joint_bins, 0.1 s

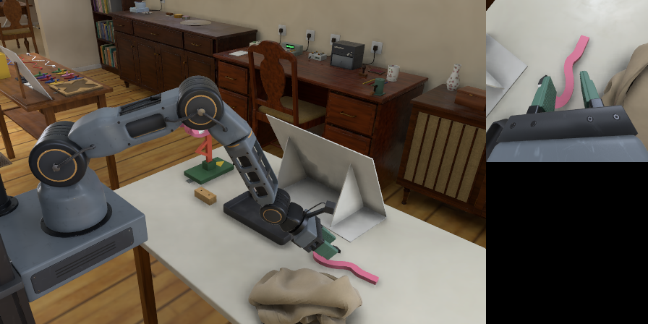R joints 36 65 89 -153 27 -15, 541 -396 848, 49 -61 -62, -77 -63 1, 43. Torso joints 585. Base. Camera -228 -827 1556, 63 62 -47, 70 -71 1

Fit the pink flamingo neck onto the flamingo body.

129 132 120 130 125 125 117 128 128 128 128
